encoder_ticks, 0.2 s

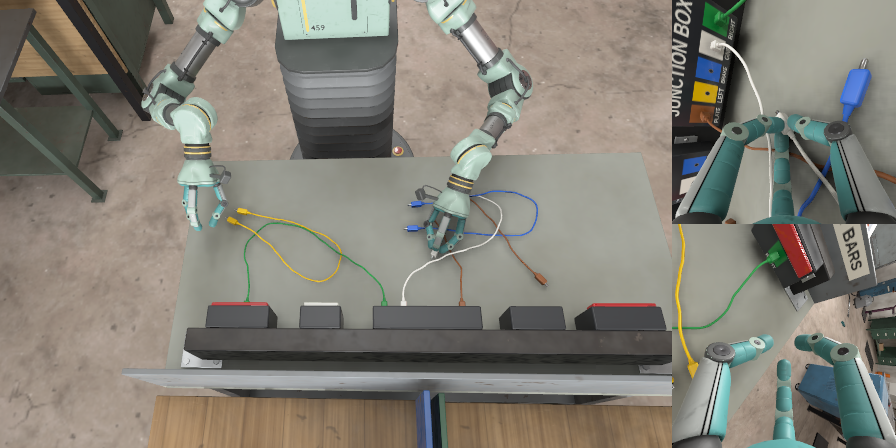R joints 41 45 -28 120 64 -106 135, 595 -309 995, 77 -4 -63, 27 -88 39, 29, tips 0 -23 147, 19 11 147, -20 11 147. L joints 26 44 -31 105 55 -58 88, 603 249 858, 74 -32 -59, -61 -67 -41, 8, tips 0 13 146, 7 -4 144, -11 -10 146. Torso joints 364. Base. Camera 1067 91 1988, -42 -8 -90, -2 100 -7
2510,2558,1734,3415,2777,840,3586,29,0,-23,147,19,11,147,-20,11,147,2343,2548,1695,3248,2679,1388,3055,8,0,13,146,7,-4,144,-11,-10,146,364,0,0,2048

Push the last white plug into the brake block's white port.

2510,2558,1734,3415,2777,840,3586,29,0,-22,147,20,12,147,-20,12,147,2350,2553,1695,3252,2690,1379,3058,0,0,4,142,1,0,141,0,0,140,364,0,0,2048
